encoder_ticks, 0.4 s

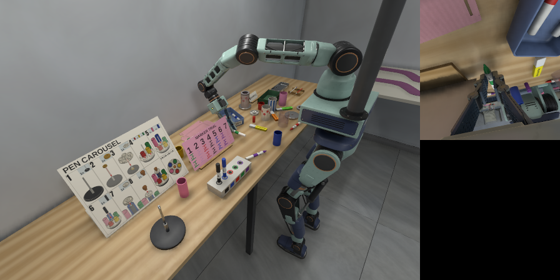R joints -31 79 -31 64 39 87 -5, 450 153 812, -63 1 -78, -2 -100 0, 13. Torso joints 431. Base. Camera -157 963 1491, 56 -57 -60, -75 -65 -8
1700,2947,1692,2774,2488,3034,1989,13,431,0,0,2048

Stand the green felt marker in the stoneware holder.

1647,2783,1665,2977,2448,3019,1948,0,432,0,0,2048
